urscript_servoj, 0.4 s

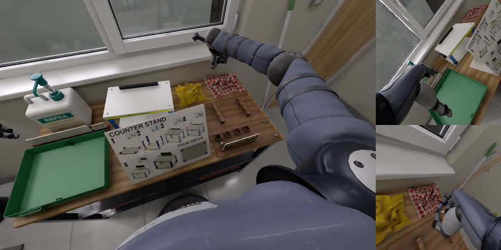R joints 80 36 -87 53 48 -74 80, 718 -408 255, 0 0 -100, 57 -82 0, 2, tips 18 34 106, 18 57 108, 6 45 63, -10 43 55, -22 42 50. L joints 86 99 -79 117 102 -60 -13, 421 408 383, 0 0 -100, -86 50 0, 96, tips 15 12 123, 21 -104 125, 4 -106 125, -13 -107 121, -28 -104 102. Torso joints 797. Base. Head -20 57. Camera 116 -26 735, 51 -19 -84, -34 -94 0
servoj([1.3941, 0.6252, -1.5107, 0.9265, 0.8395, -1.2875, 1.3998]) # right
rq_move(249) # right
set_thumb([0.018, 0.034, 0.106]) # right
set_index([0.018, 0.057, 0.108]) # right
set_middle([0.006, 0.045, 0.063]) # right
set_ring([-0.010, 0.043, 0.055]) # right
set_little([-0.022, 0.042, 0.050]) # right
servoj([1.4996, 1.7240, -1.3755, 2.0444, 1.7758, -1.0447, -0.2325]) # left
rq_move(0) # left
set_thumb([0.015, 0.012, 0.123]) # left
set_index([0.021, -0.104, 0.125]) # left
set_middle([0.004, -0.106, 0.125]) # left
set_ring([-0.013, -0.107, 0.121]) # left
set_little([-0.028, -0.104, 0.102]) # left
set_torso([0.797])
set_base([0.000, 0.000, 0.0000])
set_head([-0.3499, 0.9938])

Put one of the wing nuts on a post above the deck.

servoj([1.3949, 0.6190, -1.5102, 0.9215, 0.8382, -1.2896, 1.4000]) # right
rq_move(255) # right
set_thumb([0.018, 0.038, 0.104]) # right
set_index([0.020, 0.050, 0.105]) # right
set_ring([-0.010, 0.042, 0.056]) # right
servoj([1.4997, 1.7306, -1.3758, 2.0456, 1.7800, -1.0440, -0.2383]) # left
rq_move(1) # left
set_index([0.021, -0.106, 0.124]) # left
set_ring([-0.012, -0.106, 0.122]) # left
set_little([-0.028, -0.105, 0.102]) # left
set_base([0.000, 0.000, 0.1768])
set_head([-0.3487, 0.9938])
